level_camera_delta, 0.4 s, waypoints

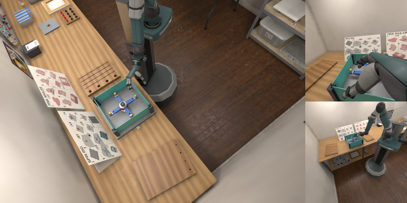R -179 1063 612, 37 66 -66, -86 -2 -50, 84, tips 15 -2 125, 24 97 126, 7 96 126. Base. Camera 2100, -7 90 42, 100 8 0

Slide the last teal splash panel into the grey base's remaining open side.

R500476500500500500505t500498500i500502500m500504500 B500500500
